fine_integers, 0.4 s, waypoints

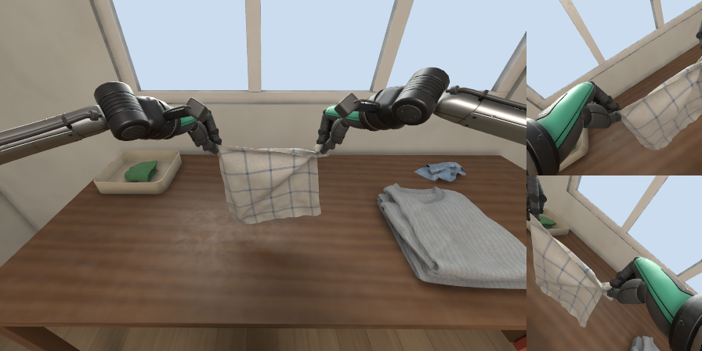R 573 -141 1122, 24 19 -95, 91 30 29, 0, tips 14 41 125, 21 51 126, 3 48 126, -13 47 122, -28 49 109. L 575 114 1121, 30 -28 -91, -92 17 -35, 0, tips 14 -41 125, 22 -51 126, 4 -52 126, -13 -47 122, -28 -49 109. Base. Head 0 32. Camera 122 0 1368, 81 0 -59, 0 -100 0
57292,-14110,112196,17573,24603,4500,0,1438,4081,12537,2113,5087,12575,306,4769,12579,-1264,4700,12168,-2796,4898,10923,57465,11364,112113,-18816,23509,-6355,0,1407,-4072,12536,2245,-5101,12593,366,-5178,12557,-1272,-4691,12170,-2753,-4920,10946,0,0,0,1,5587

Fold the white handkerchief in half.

55688,-14002,112061,20909,21915,4428,0,1620,5811,11899,2016,4140,12194,410,4248,12304,-1264,4773,12167,-2784,4973,10922,55695,11369,112008,-18503,23888,-6229,0,1655,-5897,11892,2020,-3957,12198,468,-4701,12341,-1269,-4640,12166,-2791,-4998,10941,17,0,0,4,5591
